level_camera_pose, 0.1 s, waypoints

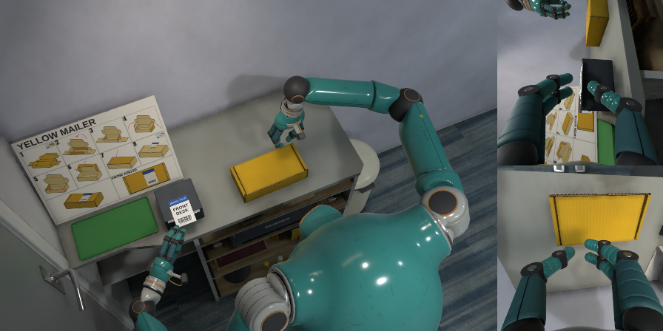R 59 1336 807, -12 99 -5, -90 -13 -42, 14, tips 0 -16 145, 12 15 146, -12 14 146. L -250 1404 535, 38 0 93, 0 100 -1, 22, tips 0 20 146, 12 -19 146, -12 -19 146. Base. Camera 2332, -3 88 47, 100 4 0
R515834452488599495410487458014t500500500i500500500m500500500 L437851384538500593500600499022t500500500i500500500m500500500 B500500500

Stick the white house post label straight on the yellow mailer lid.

L438852386538501592500600499022 B499500500
